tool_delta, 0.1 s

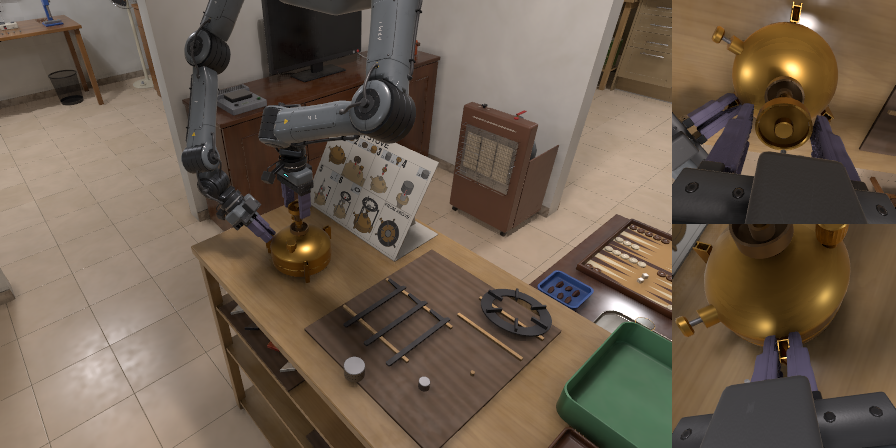R -211 789 1034, 67 71 -22, -31 0 -95, 12. L -119 673 1003, 0 100 0, 64 0 -77, 60. Base. Camera 854, -1 59 81, 100 2 0

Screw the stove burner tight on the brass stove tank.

R500500500500500500488 L500500500500500451500
